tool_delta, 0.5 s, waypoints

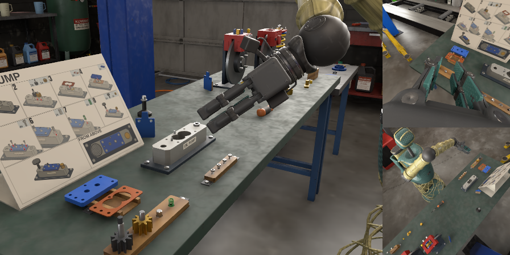R 43 223 650, -81 59 -1, 15 23 96, 30. Camera 453, 0 36 93, 100 0 0

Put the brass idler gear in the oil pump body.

R456479657540502442500
